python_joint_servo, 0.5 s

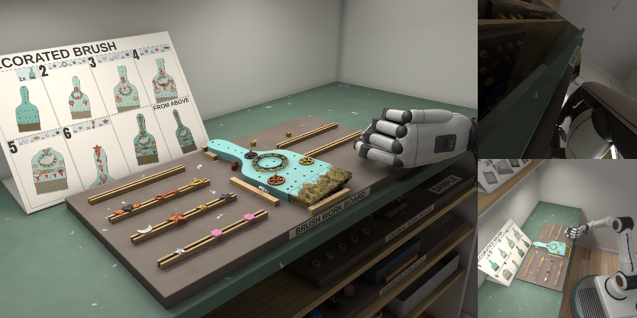R joints 89 45 94 38 120 90, 360 -551 863, 92 -39 -4, 39 92 0, 8, tips 24 45 155, 25 86 157, 9 64 89, -14 61 79, -31 60 72. Torso joints 369. Base. Camera 183 320 1205, 44 -80 -41, -89 -46 -4
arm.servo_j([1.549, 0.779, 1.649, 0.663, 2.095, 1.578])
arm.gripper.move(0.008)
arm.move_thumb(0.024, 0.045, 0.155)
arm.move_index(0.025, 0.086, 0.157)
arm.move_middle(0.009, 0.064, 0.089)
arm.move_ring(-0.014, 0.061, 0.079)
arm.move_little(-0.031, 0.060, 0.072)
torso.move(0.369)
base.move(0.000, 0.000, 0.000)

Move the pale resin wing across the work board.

arm.servo_j([1.549, 0.794, 1.643, 0.663, 2.093, 1.570])
arm.gripper.move(0.000)
arm.move_thumb(0.025, 0.054, 0.151)
arm.move_index(0.026, 0.078, 0.154)
